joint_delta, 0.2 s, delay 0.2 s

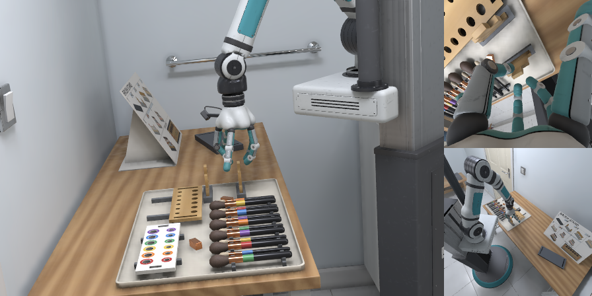R joints -61 23 129 0 27 -166, 251 348 103, 0 0 -100, -69 -73 0, 32, tips 0 -24 147, 111 -36 131, 14 19 146, -14 19 146, -111 -36 131. Torso joints 722. Base. Camera -885 1477 571, 70 -66 -26, -70 -71 -10

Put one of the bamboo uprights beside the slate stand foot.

R502556489500454498501t500500499i503499497m500500500r500500500l497499497
